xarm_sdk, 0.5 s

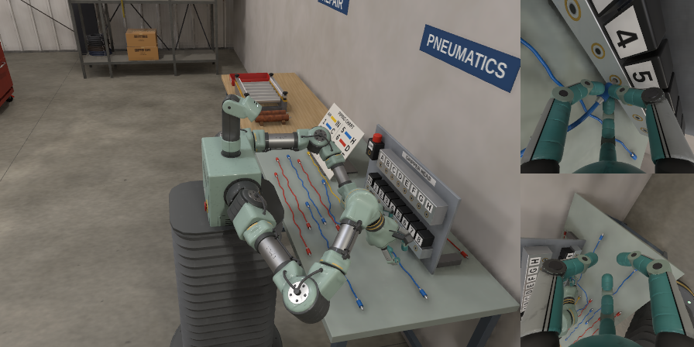R 450 -428 330, 61 0 -79, -79 0 -61, 31, tips 0 -24 147, 20 12 146, -20 12 146. L 687 -28 91, 80 1 -59, 59 0 80, 9, tips 0 10 142, 13 -5 144, -13 -5 144. Base. Camera -142 -1183 1112, 19 83 -52, 98 -20 4
right.set_servo_cartesian([450.2, -427.7, 330.5, -142.1, 0.1, -90.1])
right.set_gripper_position(186)
right.move_thumb(0.0, -23.6, 146.8)
right.move_index(20.3, 11.9, 146.1)
right.move_middle(-20.3, 11.8, 146.1)
left.set_servo_cartesian([687.3, -28.3, 91.2, 126.4, -0.1, 90.6])
left.set_gripper_position(57)
left.move_thumb(0.0, 10.2, 142.2)
left.move_index(13.0, -5.3, 143.5)
left.move_middle(-13.0, -5.0, 143.7)
base.move(0.0, 0.0, 0.0)

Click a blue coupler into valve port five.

right.set_servo_cartesian([450.0, -427.6, 330.7, -142.1, 0.0, -90.1])
right.set_gripper_position(187)
right.move_thumb(0.0, -23.3, 146.7)
right.move_index(20.6, 12.0, 146.3)
right.move_middle(-20.6, 12.1, 146.3)
left.set_servo_cartesian([693.5, -28.3, 91.9, 126.4, 0.0, 90.5])
left.set_gripper_position(0)
left.move_thumb(1.0, 9.9, 142.1)
left.move_index(-3.0, -2.4, 134.7)
left.move_middle(3.9, -3.0, 134.7)
base.move(0.1, 0.2, 0.0)
